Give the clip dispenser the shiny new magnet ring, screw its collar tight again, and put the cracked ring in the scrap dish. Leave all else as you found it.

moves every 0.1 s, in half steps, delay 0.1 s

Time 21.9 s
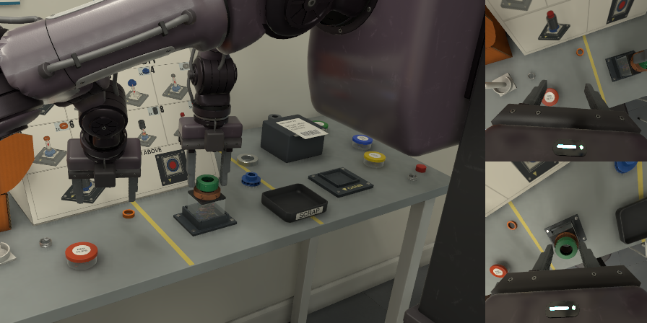C525 R493630493500600500599500516052e558536518 L451625465491591542598500521075e449543363

R504498500500610500500e496500497
R504498500500610500500e496498497
R504500498500610500500e495502496
R502500499500610500500e495502496
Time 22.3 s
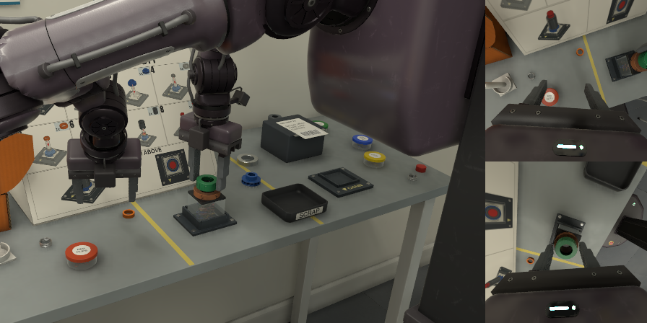C525 R493630494500600500578500438052e558536518 L451625465491590542598500521075e449543363

R502498499500610500500e493500495
R502498499500608500500e495502496
R504498500500608500500e496498497
R504498500500610500500
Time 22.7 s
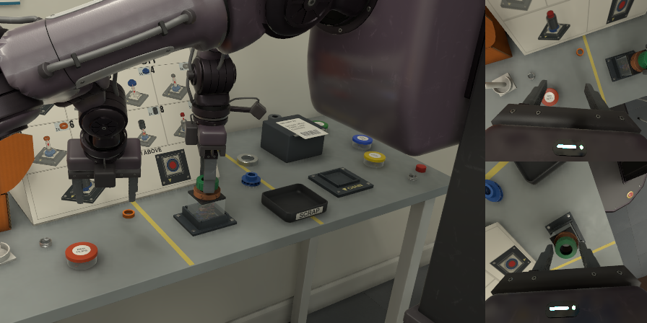C525 R493630493500600500507500400052e558536517 L451625465491591542598500521075e449543363

R502498499500610500474e503518496
R504500500500610500500
R503498501500584500500
R504498500500540500500
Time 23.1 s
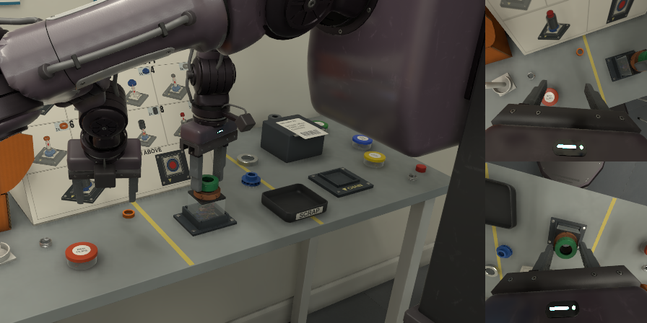C525 R493630493500600500431501428052e559539517 L451625465491591541598500521075e449543363

hold
hold
hold
hold
R502500499501454502500
